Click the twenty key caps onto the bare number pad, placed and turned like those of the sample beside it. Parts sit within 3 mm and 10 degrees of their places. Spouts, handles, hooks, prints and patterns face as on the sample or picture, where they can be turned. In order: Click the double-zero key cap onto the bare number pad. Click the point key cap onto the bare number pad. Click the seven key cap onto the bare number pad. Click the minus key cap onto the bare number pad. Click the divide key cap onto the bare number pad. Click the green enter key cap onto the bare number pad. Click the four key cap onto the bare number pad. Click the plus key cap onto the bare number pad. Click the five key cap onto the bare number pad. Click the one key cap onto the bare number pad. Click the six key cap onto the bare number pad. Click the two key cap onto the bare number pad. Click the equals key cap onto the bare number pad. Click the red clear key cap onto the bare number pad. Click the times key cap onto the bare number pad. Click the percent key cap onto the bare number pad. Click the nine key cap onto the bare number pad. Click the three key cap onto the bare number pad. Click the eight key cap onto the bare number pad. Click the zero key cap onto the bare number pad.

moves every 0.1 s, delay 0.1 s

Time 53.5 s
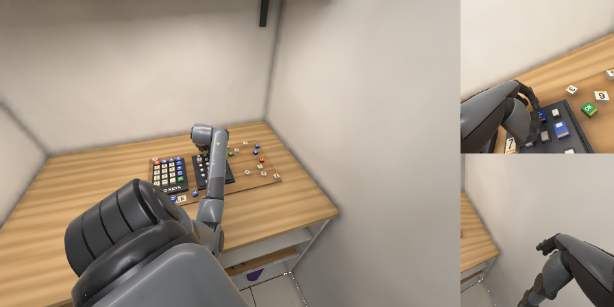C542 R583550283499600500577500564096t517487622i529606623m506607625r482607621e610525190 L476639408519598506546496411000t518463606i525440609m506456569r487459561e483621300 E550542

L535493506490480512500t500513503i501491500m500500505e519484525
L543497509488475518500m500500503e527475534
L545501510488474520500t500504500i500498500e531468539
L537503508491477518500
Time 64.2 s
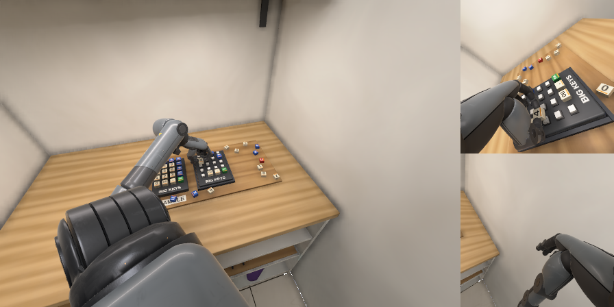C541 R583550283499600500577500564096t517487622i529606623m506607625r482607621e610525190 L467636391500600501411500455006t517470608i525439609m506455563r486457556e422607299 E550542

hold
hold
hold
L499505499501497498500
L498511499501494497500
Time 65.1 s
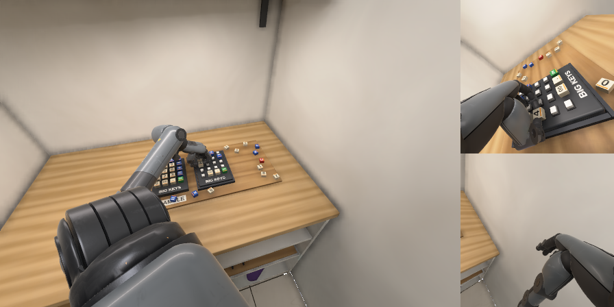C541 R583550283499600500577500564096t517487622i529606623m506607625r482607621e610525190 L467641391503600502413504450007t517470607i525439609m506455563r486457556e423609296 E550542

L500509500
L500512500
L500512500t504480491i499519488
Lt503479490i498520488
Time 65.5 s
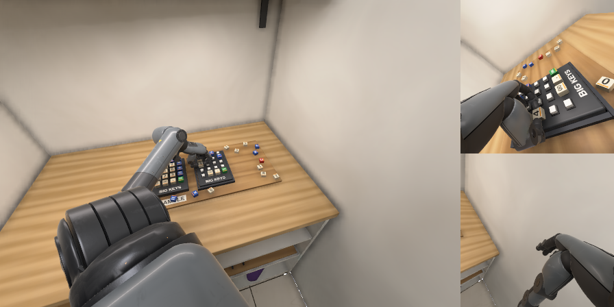C541 R583550283499600500577500564096t517487622i529606623m506607625r482607621e610526191 L467642392503600503413504450007t517471607i525439608m506455563r486457556e423609297 E550542

hold
Lt504478490
L499510500t503483493i499515491
L499507500t501494498i500506497
L499503500t500501500i500499500
L499501500t500502500
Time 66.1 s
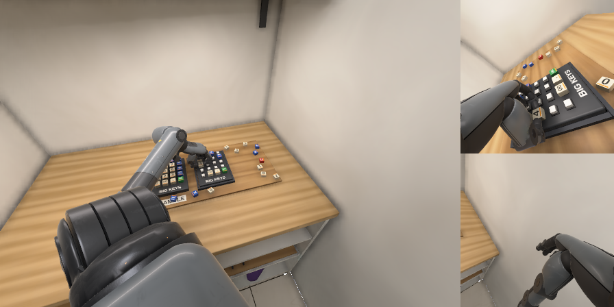C541 R583550283499600500577500564096t517487622i529606623m506607625r482607621e610525190 L467642391503600502413504450007t517471607i525439608m506455563r486457556e423609296 E550542

L500499500t500503500i500498500
L500494500t500503500i500497500
L501489500500499500500t500504500i500496500
L506486503500496500500t500502500i500495500m500500502r500501502
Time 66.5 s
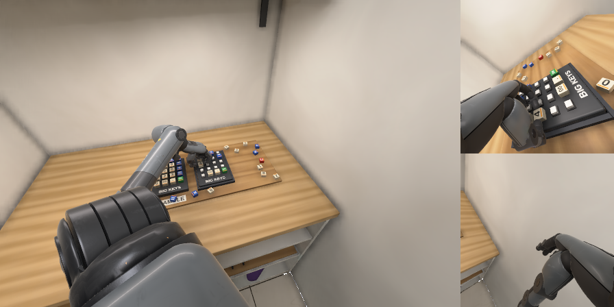C541 R583550283499600500577500564096t517487622i529606623m506607625r482607621e610525190 L467640391503600502414504450013t517475607i526436608m506455563r486457556e423609296 E550542

L514487508500492500500t500501501m500500506r500502505
L527492515500485500500r500503506e517507512
L539497522499479500500t501500501m500500506r500502507e526512516
L548500527499474500500m500500505r500501505e534513521
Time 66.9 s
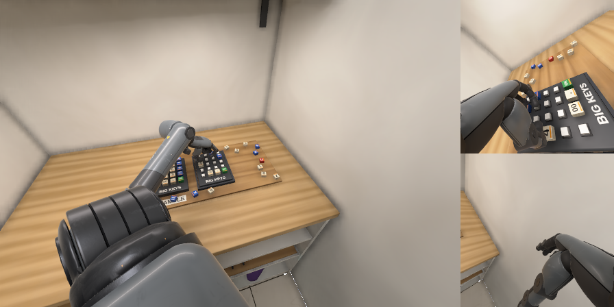C541 R583550283500600500577500564096t517487622i529606623m506607625r482607621e610525190 L478636397503600502426503433016t517476607i526432608m506456570r487460562e429611301 E550542

L553501529500471501500i500500501m500501505r500500504e542512524
L554500530500470501500e549509525
L555500530500470501500m500500502
L554501530500470501500r500500501
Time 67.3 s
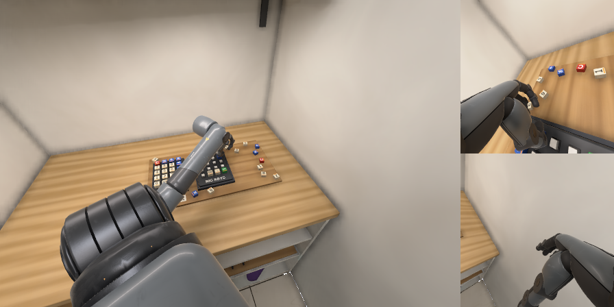C541 R583550283500600500577500564096t517487622i529606623m506607625r482607621e610525190 L500636410502600501461502408015t517476608i526432609m506457574r487460566e449615312 E550542

L555500530500470501500
L554500530500470501500
L552501529500471501500
L546503525500474501500
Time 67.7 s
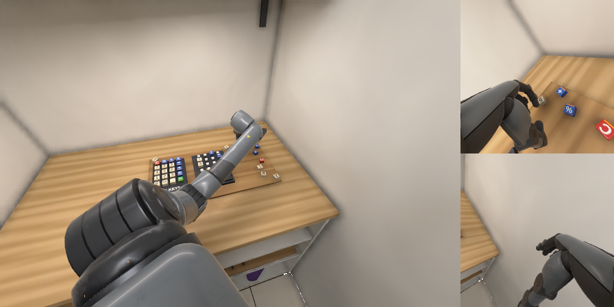C541 R583550283500600500577500564096t517487622i529606623m506607625r482607621e610525190 L523636422501600500504500400015t517476608i526432609m506456575r487460567e476608324 E550542

L536505520500479501500
L523507512501487501500
R499500500 L509507506501493501500
L502506502
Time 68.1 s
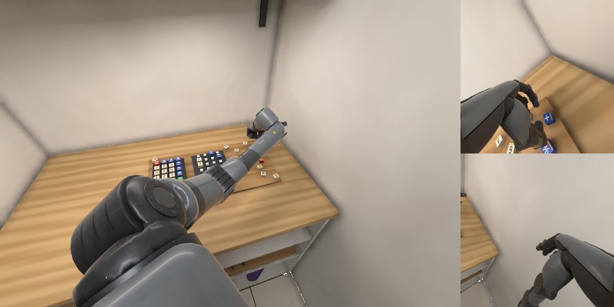C541 R583550283499600500577500564096t517487622i529606623m506607625r482607621e610525190 L534639428499600500526500403015t517476608i526432609m506456575r487460567e490599329 E550542

hold
hold
L501500499
hold
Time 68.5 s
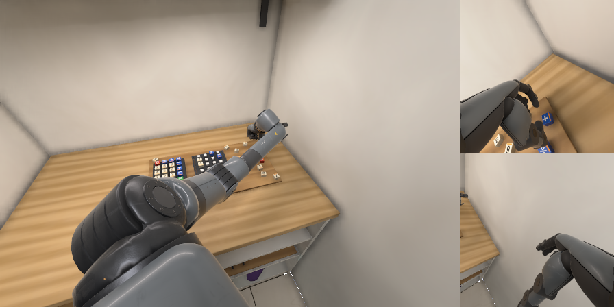C541 R583550283499600500577500564096t517487622i529606623m506607625r482607621e610525190 L534639429500600501526501404015t517476608i526432609m506456575r487460567e491599329 E550542

hold
hold
L501507500
L501515500
L501518500
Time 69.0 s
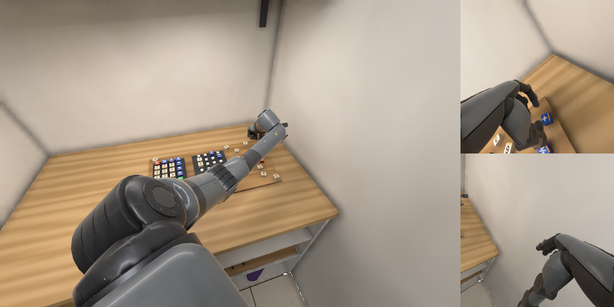C541 R583550283499600500577500564096t517487622i529606623m506607625r482607621e610525190 L535641429500600501526501404015t517476608i526432609m506456575r487460567e492599329 E550542

L501515500t500497500i500503500
L500510500t500491500i500505500
L500505500t500490500i500505500
L500502499t500497500i500506500
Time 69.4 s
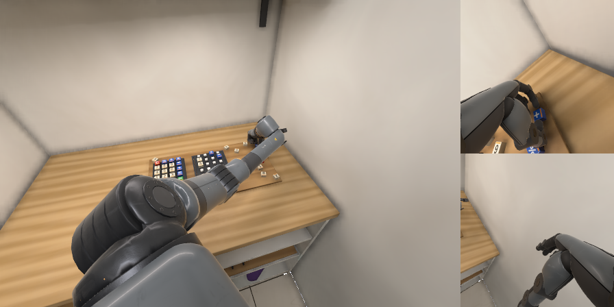C541 R583550283499600500577500564096t517487622i529606623m506607625r482607621e610525190 L535647429499600500526501404009t517471608i526435609m506456575r487460567e492599329 E550542

Lt500502499i500504498
Lt501494495i499512493m500500497r500500498
Lt503483491i499517489r500500497
L499497500t503480490i498517489m500500497
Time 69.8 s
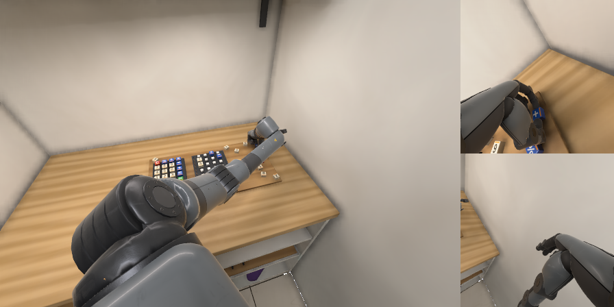C541 R583550283499600500577500564096t517487622i529606623m506607625r482607621e610525190 L535647428500600501526501404007t517471607i525439608m506456573r487460566e492599329 E550542

L498493499500501500500t504479490i499520489m500500497r500500497
L492485495500507500500t504479490m500500497r500500497
L484479488499516500500i499520488m500500497
L471475479499527500500m500500497r500500497
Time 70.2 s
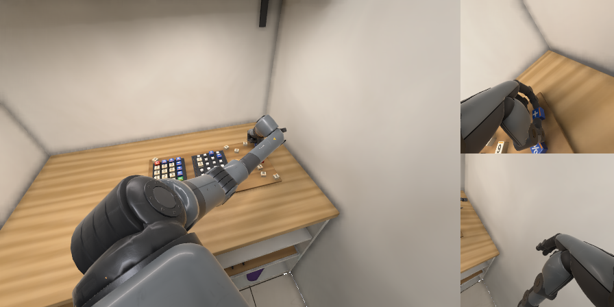C541 R583550283499600500577501564096t517487622i529606623m506607625r482607621e610525190 L532643427500600501519501402006t517470607i525439609m506456570r487460562e485604326 E550542

L458476472500535499500t504480490i499519488m500500497
L451484468500540499500t504481491i499518489m500500497r500500497
L452493467499542500500i499517489m500500497r500499497
L453498468499542500500t504482491m500500497
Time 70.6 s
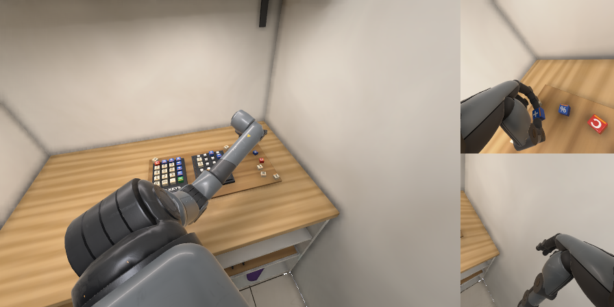C541 R583550283499600500577501564096t517487622i529606623m506607625r482607621e610525190 L515635415500600501468501405006t517470607i525439609m506456566r487460559e460614317 E550542

R501500500 L455500468499541500500t503482491m500499498
L457501469499539500500t503483492r500499499
L461502473499535499500i499516490e465493488
L472504481499525499500r500499499
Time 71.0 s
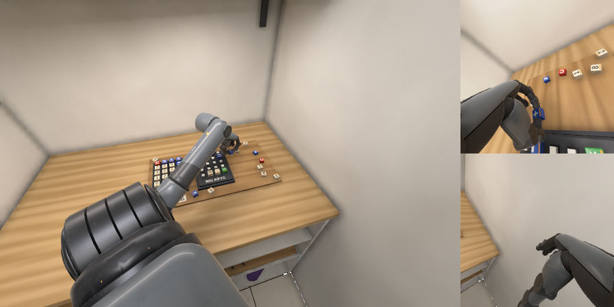C541 R583550283499600500577501564096t517487622i529606623m506607625r482607621e610525190 L496635402499600502421500439007t517470607i525439609m506455564r487458557e439612310 E550542

L485504490499514499500
L495503496499506500500r500499500
hold
L500500500499500500500
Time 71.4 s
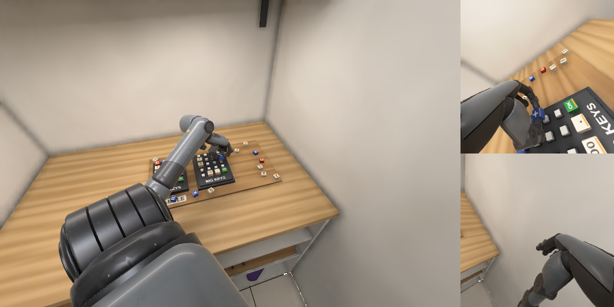C541 R583550283499600500577500564096t517487622i529606623m506607625r482607621e610525190 L490636397500600501410500456007t517470607i525439609m506455564r486457556e436611309 E550542

hold
hold
hold
hold
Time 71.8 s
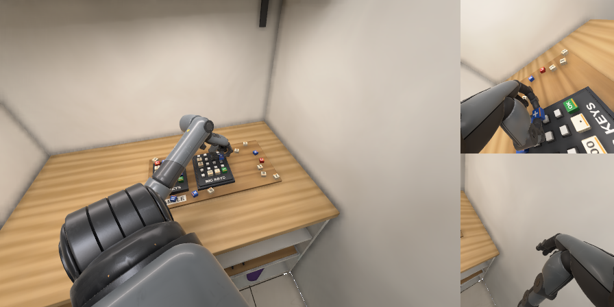C541 R583550283499600500577500564096t517487622i529606623m506607625r482607621e610525190 L490636398500600500410500455007t517470607i525439609m506455564r486457556e437611309 E550542

R500500500 L498505498502498498500
L497510497504496496500t503487495i499513493
L497511497504496497500t501496498i500505498
L499508499t500501500i500499500
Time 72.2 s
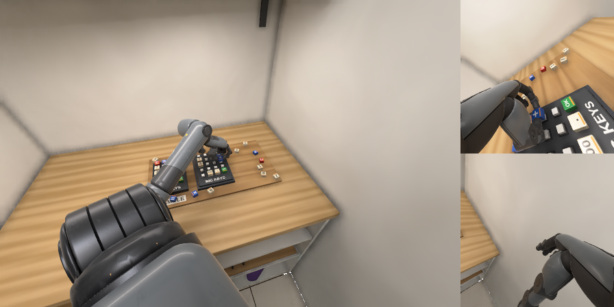C541 R583550283499600500577500564096t517487622i529606623m506607625r482607621e610525190 L489640397503600505413505452007t517470607i525439609m506455564r486457556e436613305 E550542

L501506500500500500500t500502500
L501505500t500502500i500498500
L499502499t500503500i500498500
L498499499i500497500
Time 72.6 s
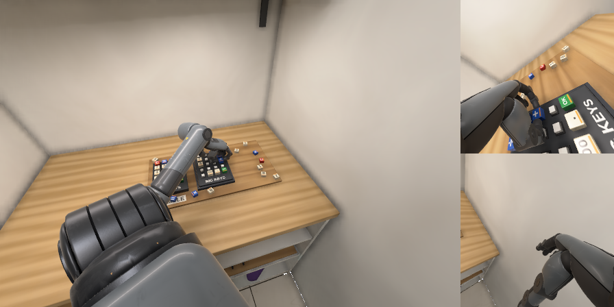C541 R583550283499600500577500564096t517487622i529606623m506607625r482607621e610525190 L489641397503600505413505452010t516472607i525437610m506455564r486457556e436614304 E550542

L500495500498503502500t500503501
L502490502496504504500t501498500i500504499m500501511r500503510
L502491502497503503500t501491500i500506499
L501495501t501490500
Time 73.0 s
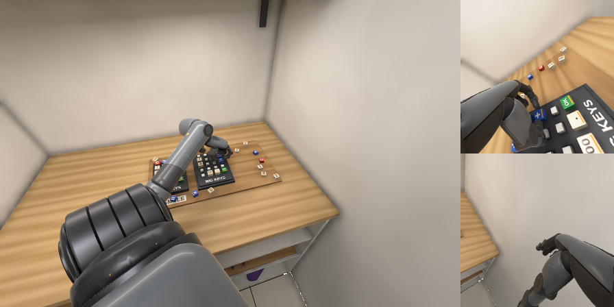C541 R583550283499600500577500564096t517487622i529606623m506607625r482607621e610525190 L489638397500600501411500455008t517472608i525438609m506456572r487460564e436611308 E550542

L500499500t500497500i499505500r500500503
L499501500t500501500m500500501
L499503500t500501500
L500504500t500498500
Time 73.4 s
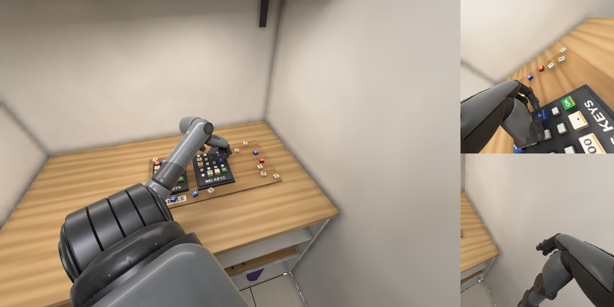C541 R583550283499600500577500564096t517487622i529606623m506607625r482607621e610525190 L489639397500600501410500455002t517468608i525443609m506456575r487460566e436611309 E550542

L500505500t500501500
L500508500t501496499i500504498m500500499r500500499
R500500500 L500510499t501493497i499508496m500500497r500500497
L499512499t501490496i499509495
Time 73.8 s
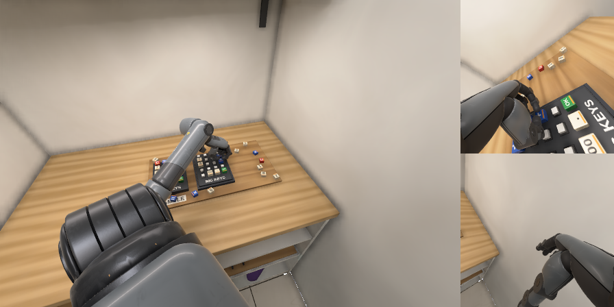C541 R583550283499600500577500564096t517487622i529606623m506607625r482607621e610525190 L489640398500600501410501455000t518464606i525447607m506456574r487460565e436612309 E550542

L499511500t501493498m500500497r500500497
Lt501496500i500501500m500500497r500500497
Lt500498501i500500501m500500497r500500497
Lt500499502i500499502m500500497r500500497
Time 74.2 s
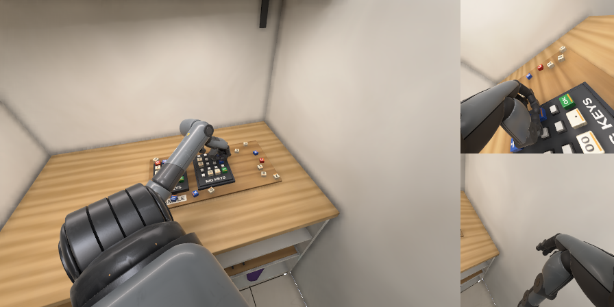C541 R583550283499600500577500564096t517487622i529606623m506607625r482607621e610526191 L489640398500600501410501455000t518461604i524450605m506456570r487460562e437612309 E550542

Lt500501503i500497503m500500497r500500497
L501506501t500502503i500496503m500500497r500499498
L501503501
L501499501t500505503i501493503m500500501r500500501
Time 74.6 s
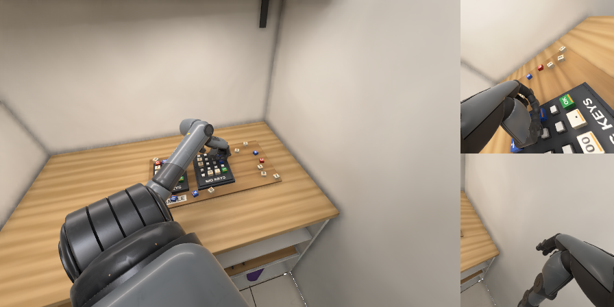C541 R583550283499600500577500564096t517487622i529606623m506607625r482607621e610525190 L489640398500600501410500456000t518462605i524448606m506456566r487459559e436612309 E550542

L502495502499498500500t499509503i501488503m500500505r500501505
L508493510500490500500t499512503i501486502m500500506r500500507
L517492521500480500500t499510501i501489501m500500506r500500506
R500500500 L526494533500469500500t500506500m500500505r500500504
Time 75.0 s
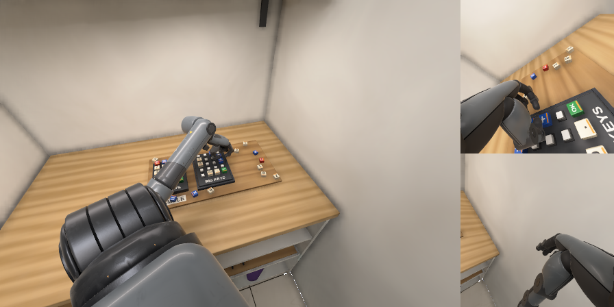C541 R583550283500600500577500564096t517487622i529606623m506607625r482607621e610525190 L493637402500600500418500442012t517473608i526434609m506456572r487459565e440612311 E550542

L533495542501461501500m500500503
L537497546501457501500
L538499546501456501500
L537502545501457501500
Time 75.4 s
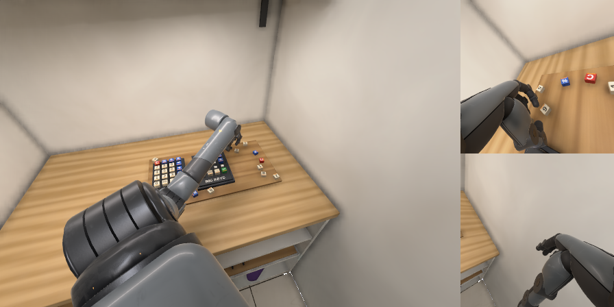C541 R583550283500600500577500564096t517487622i529606623m506607625r482607621e610525190 L507636420500600499466499406015t517475608i526432609m506456575r487460567e460611321 E550542

L534505542502460501500
L525506530502471501500
L514505517502483500500
L506504507502492500500
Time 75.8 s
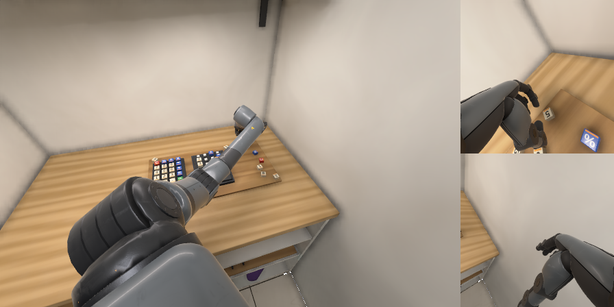C541 R583550283499600500577500564096t517487622i529606623m506607625r482607621e609525190 L518639433500600500509500400015t517475608i526432609m506456575r487460567e479602330 E550542

L501501502501497500500
hold
hold
L501501499
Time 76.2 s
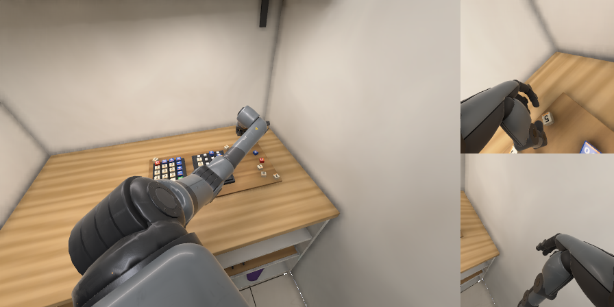C541 R583550283499600500577500564096t517487622i529606623m506607625r482607621e610525190 L519639434500600500511501401015t517475608i526432609m506456575r487460567e481602330 E550542

L501500499
R500500499
hold
L500501500
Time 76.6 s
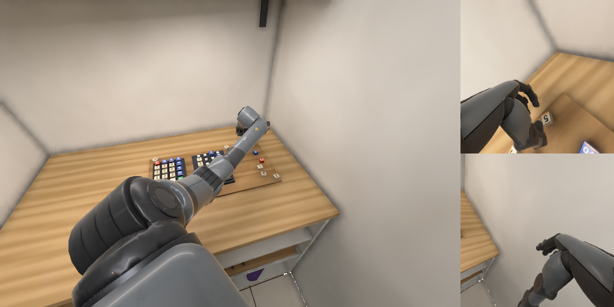C541 R583550283499600500577500564096t517487622i529606623m506607625r482607621e610525190 L519639434500600501511501401015t517475608i526432609m506456575r487460567e481602330 E550542

L501507500
L502514500500499500500
L502517500
L501515500500499500500t500497500i500503500
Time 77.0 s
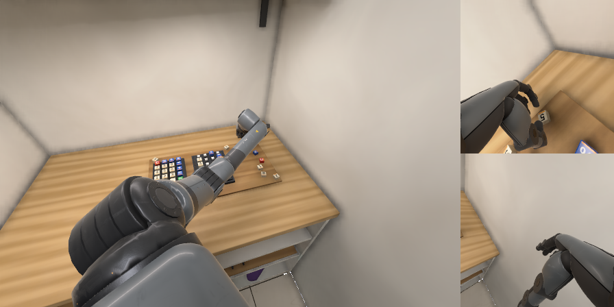C541 R583550283499600500577500564096t517487622i529606623m506607625r482607621e610525190 L520644434500600500512500401015t517475608i526432609m506456575r487460567e482602330 E550542

L500510500t500495500i499505500
L499505500
L500502500i499505500
Li499505500
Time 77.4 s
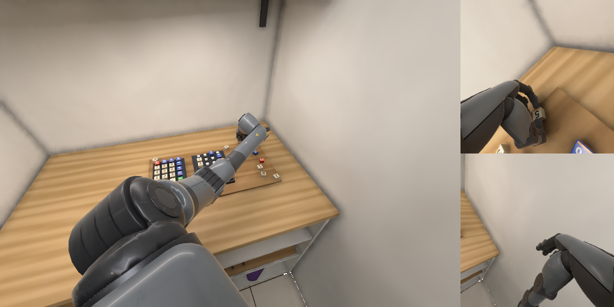C541 R583550283499600500577500564096t517487622i529606623m506607625r482607621e610525190 L520647434500600500513500401008t517471608i525437609m506456575r487460567e482602329 E550542

Lt501500499i500504498
L500500499t501491495i499511493m500500497r500500497
L500498499t503482491i499516489
L499493500t503479490i499517489m500500497r500500497
